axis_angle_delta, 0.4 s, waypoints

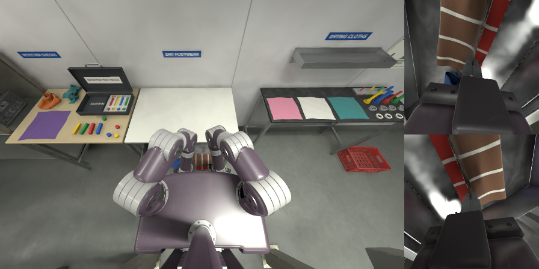R 317 -85 781, 37 8 -93, 93 -11 36, 3. L 312 81 779, 35 -9 -93, -93 -13 -34, 3. Base. Head 0 60. Camera 9 0 1789, 50 0 -87, 0 -100 0

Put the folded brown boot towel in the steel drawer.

right position: 0.1 0.0 -0.1; rotation: -0.01 1.00 -0.01 0.6; gripper: 1.2
left position: 0.2 0.0 0.0; rotation: 0.21 0.96 -0.20 0.8; gripper: 1.8
base: 0.0 0.0 0.0
